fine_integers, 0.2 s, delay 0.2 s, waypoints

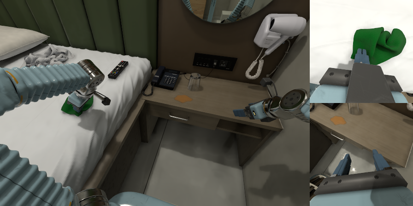R 571 -200 158, 61 28 -74, 58 -79 18, 66. L 370 470 156, 0 55 -84, 100 0 0, 2. Camera 51 26 592, 70 22 -68, 31 -95 0
57050,-19968,15819,-27020,-9882,-11010,6605,36985,46950,15571,-18932,-18903,-5643,222

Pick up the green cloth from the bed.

57062,-19930,15800,-26926,-9954,-11133,6605,38241,46303,18571,-18844,-19041,-5532,0
